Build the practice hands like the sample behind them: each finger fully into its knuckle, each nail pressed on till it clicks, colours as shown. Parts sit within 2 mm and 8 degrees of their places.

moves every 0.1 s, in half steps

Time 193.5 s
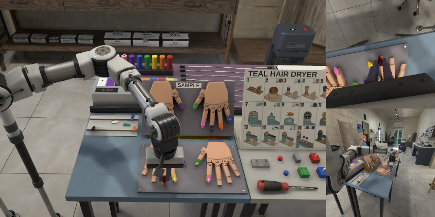C540 R505693391501600500400501497012e452626464

R502508499
hold
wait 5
R500504503500502500500
R500508503
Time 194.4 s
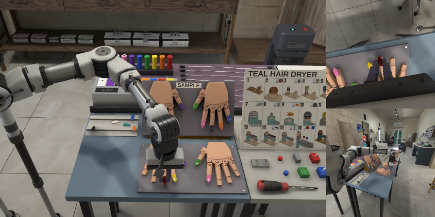C540 R505694391501600500400501497012e452627464

R498510501
R500510500
R500514500
R500518500
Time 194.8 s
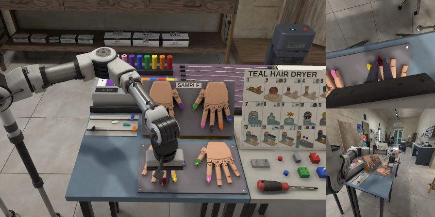C540 R505696391501600500400501497012e452628464

R500518500
R500522500e500504500
R500526500
hold
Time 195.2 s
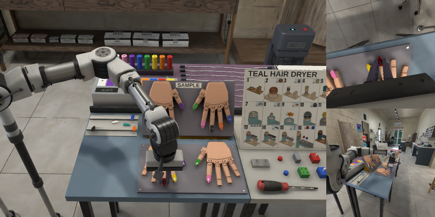C540 R505696391501600500400501497012e452628464

R500526500
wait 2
R501518502
R500512503
R501506504
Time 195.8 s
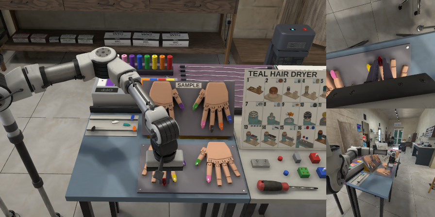C540 R505696391501600499400501498012e452628464

R501502504500500500510
R501502504500498500507
hold
R500502503501500502500
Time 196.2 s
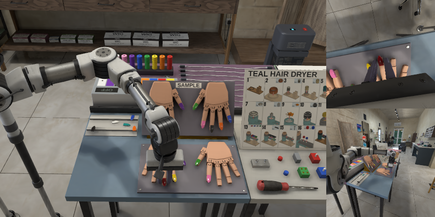C540 R505696392501600499400501497019e452628465

R500500500
hold
hold
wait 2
R500488500
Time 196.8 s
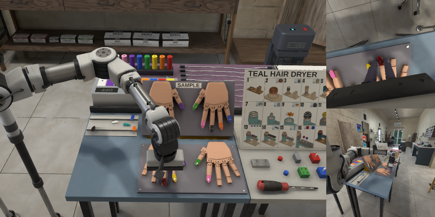C540 R505696392500600500400500497019e452628465

R498476501500500500518
R488464517
R475462537500498500500e476474541
R460470562500496500500e462472562
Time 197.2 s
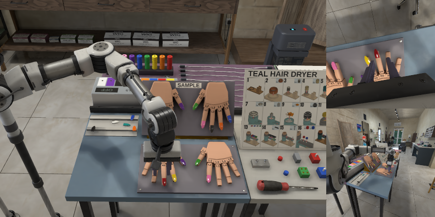C540 R502689397501600500400501497037e450624469

R446484580500496500500e447482582
R439494591500494500500e436492590
R437498592500494500500e429492588
R437500592500494500500e426494581
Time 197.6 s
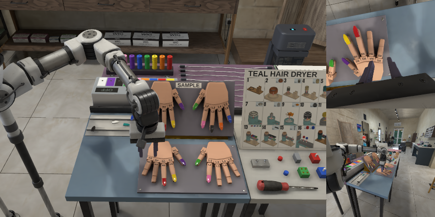C540 R489688415501600499400501493037e438621486

R439502591500494503500e421494577
R440502592500494503500e417492570
R439500594501494502500
R437500592500494500500
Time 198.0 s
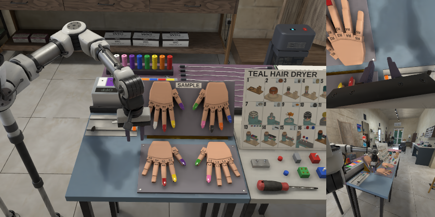C540 R477688434501600500401501488037e420620501

R437500592500492500500
R437502592e396496548
R439500591501494502500
R438504589500494503500
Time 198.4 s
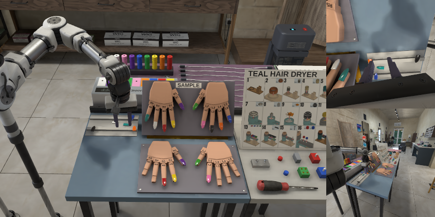C540 R464688453501600500401501484037e399620511

R442510586498494501500
R454520568e421506516
R470524546501498502500e447504511
R484524522
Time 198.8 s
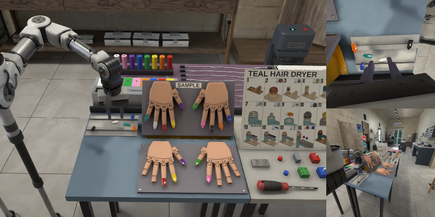C540 R455692465501600499402501481037e382621516

R495518509
R497510502
hold
R500500500
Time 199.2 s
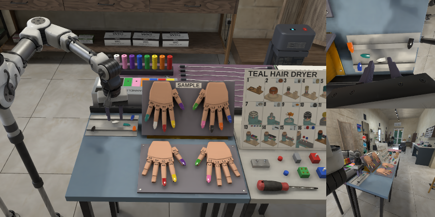C540 R455693466500600499402500481037e381623516

hold
hold
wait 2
R500506500
R500512500500500497500
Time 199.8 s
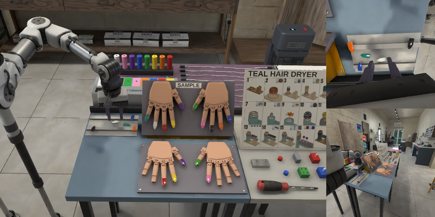C540 R455694466500600499402500481037e381623516

R500516500
R500516500
R500516500
R500514500
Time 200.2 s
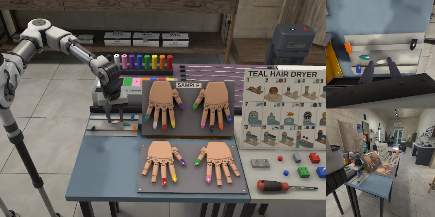C540 R455697466502600500402501481037e381625516

R500510500
R500508500
R500506500
R500506500
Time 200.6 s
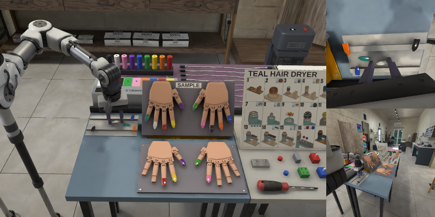C540 R455699466502600499402502481037e381626516

hold
R500502500
hold
hold
R500500500500500500463
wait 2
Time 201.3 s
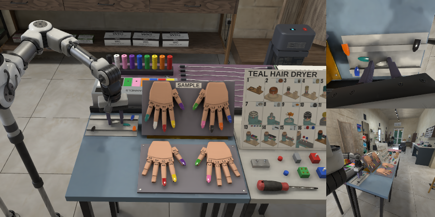C540 R455699466502600499402502481037e381626516

hold
hold
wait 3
R500490500
R500476497
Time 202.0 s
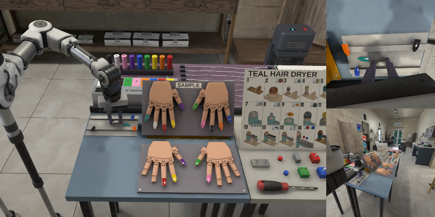C540 R455699466502600499402502481028e381626516

R503458490
R506450475e516468495
R512456447e541468491
R518468422
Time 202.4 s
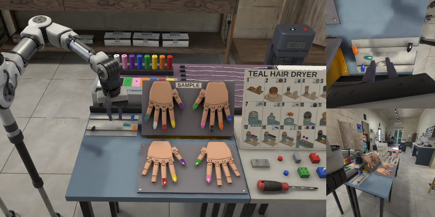C540 R456690461502600500402502481028e384621515

R523486403
R524500398
R521520407e592506469
R518534425
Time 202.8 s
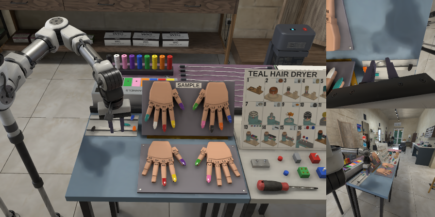C540 R461689441501600500402501482028e403620510

R510544454
R504544479
R501534494
R500522500
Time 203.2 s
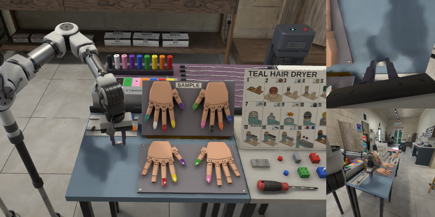C540 R462698435501600499402501481028e410625508

hold
hold
R500500500
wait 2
R500502500
R500506500
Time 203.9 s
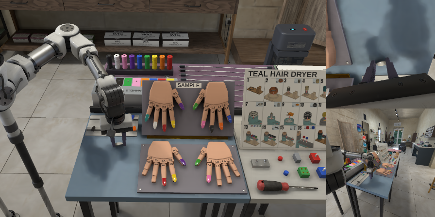C540 R462699435501600499402501481028e410626508

R500508500
R500506500
R500506500
R500506500
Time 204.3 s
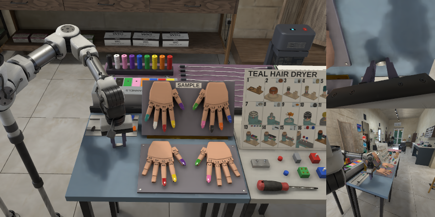C540 R462700435501600499402501481028e410626508

R500500500
hold
hold
hold
hold
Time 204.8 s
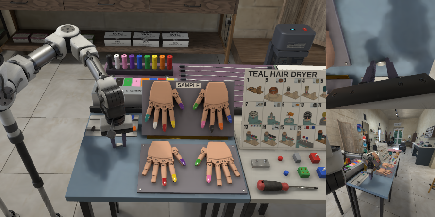C540 R462700435501600499402501481028e410626508

hold
R500500500500500500510
hold
hold
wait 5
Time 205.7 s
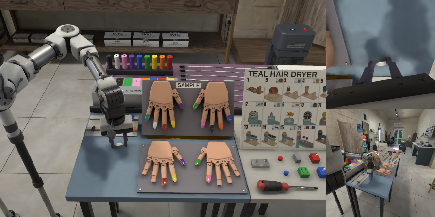C540 R462700435501600499402501481038e410626508

R500488500
R500478500500496500500
R501474502500478500500
R500480500500458500500
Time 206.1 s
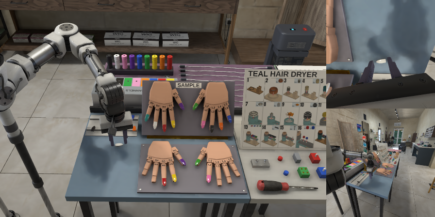C540 R462696435501600499404501472038e410625508

R502484499500440500500e500492500
R500490500500430500484e500492500
R500492500500426500500e498492501
R500494500500424500500e498492501
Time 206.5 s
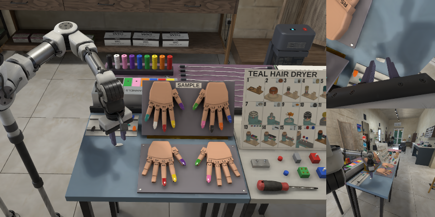C540 R462694435502600500429501430024e410623508

R500492500498424501500
R500492500498424501500
R500492500500424500500e497490502
R498494501500424500500e499486498
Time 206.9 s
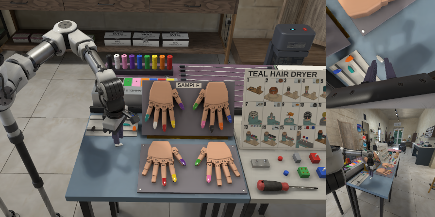C540 R462692435501600500475500403022e409622508

R498494501500424500500
R498496504500426500500
R498500504500448500500
R498506504500474500500
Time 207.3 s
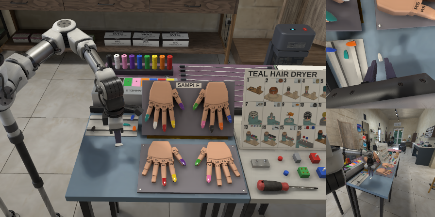C540 R462692435501600500518500402022e409621508

hold
R498504501500498500500
R500500500
hold
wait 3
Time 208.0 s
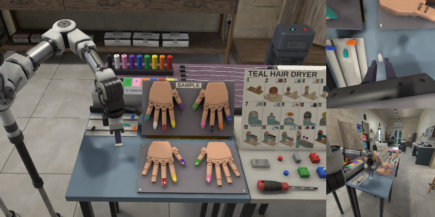C540 R462693436501600500519500402022e409622508

R498508501
R496518501498502501500
R496526501
R498528501e500510503
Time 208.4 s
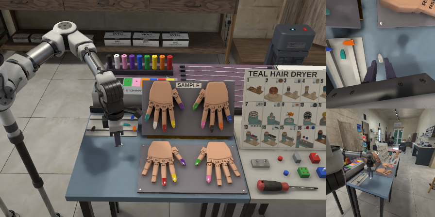C540 R461696436501600499519499402022e408624508

R500524500e501506502
R500518500e501506502
R500512500e502504499
R500508500
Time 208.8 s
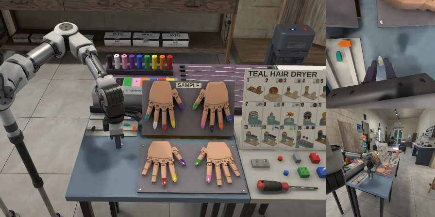C540 R461700436501600499519499402022e409625508

hold
hold
R500500500500500500478
hold
hold
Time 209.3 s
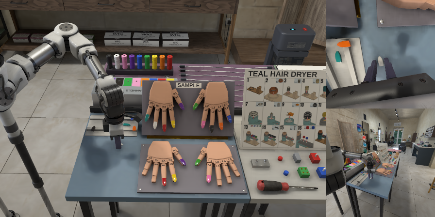C540 R461700436501600499519499402021e409625508

hold
hold
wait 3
R500486500
R502472499
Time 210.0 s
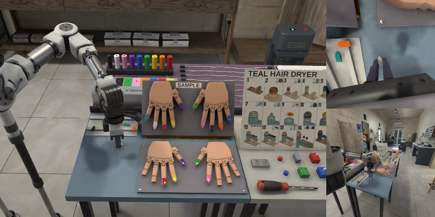C540 R461700436501600499519499402012e409625508

R508454491500506500500
R515446481500518500500
R529452465500542500500
R540468451500564500500e558490467
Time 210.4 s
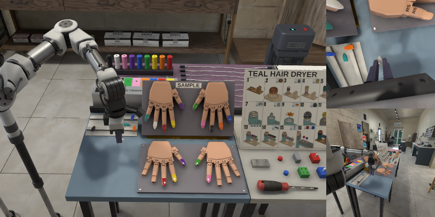C540 R464690432501600499505499400012e412621506

R550484443500578500500e568498460
R550494441499580498500e568504454
R549500442499580498500e562514456
R547500443499580498500e560510453
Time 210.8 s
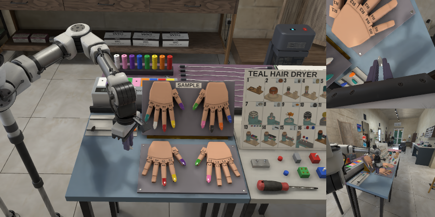C540 R474688420500600499451499413012e426621497

R547500443500582500500e559508449
R549500442502582499500
R549502442500580497500
R550502443499580498500e546508449
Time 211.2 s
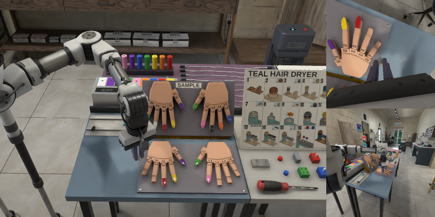C540 R484688408500600499412500453012e438624486

R550502443499580498500
R547506443499578498500
R541518448502560499500
R534526459502540499500
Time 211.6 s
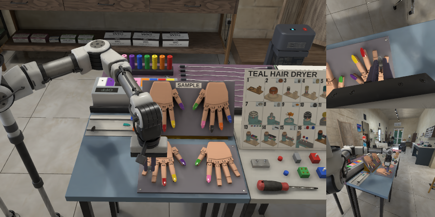C540 R493689397500600499400500503012e447627475

R520526477499520498500
R508520491499508498500
hold
hold
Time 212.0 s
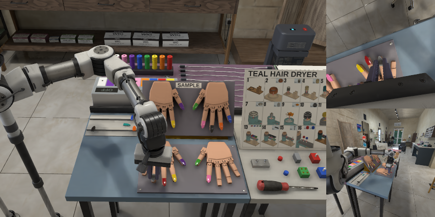C540 R496694394501600499401501513012e449629471

hold
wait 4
R502504499500498500500
R502508499500496500500
R502510499
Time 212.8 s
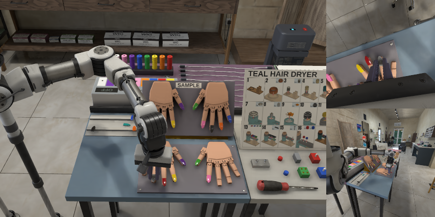C540 R496694394501600499401501511012e449630471

R502508499e502494496
R500512500e502496496
R500514500e500502500
R498518501e502512499
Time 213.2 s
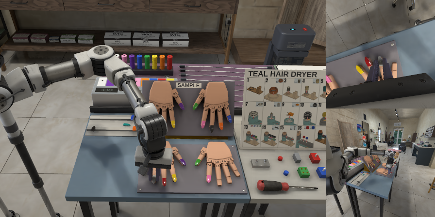C540 R496695394501600499401501511012e449629471

R498524501
R498526501
R498528501
hold
